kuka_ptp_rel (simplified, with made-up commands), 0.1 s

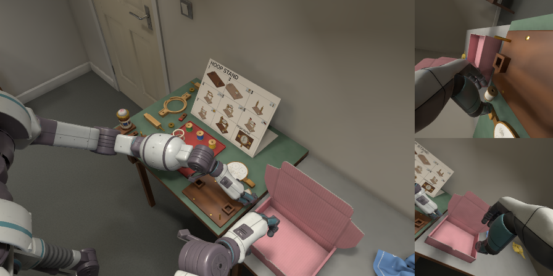R joints 69 78 -49 126 52 -48 34, 667 -324 323, 34 3 -94, 88 34 33, 56, tips 21 20 153, 30 96 155, 6 96 154. L joints 53 21 -46 94 31 -50 -46, 798 -23 44, 66 12 -75, -19 98 0, 52, tips 22 -22 153, 34 -94 154, 9 -94 154. Torso joints 508. Base. Camera 430 -628 1164, 22 62 -75, 93 -36 -3

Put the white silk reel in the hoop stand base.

R: GRIP(55.4)
L: PTP_REL {A1 -0.24, A2 -0.04, A3 -0.10, A4 -0.42, A5 -0.08, A6 0.56, A7 -0.16}
L: GRIP(51.3)
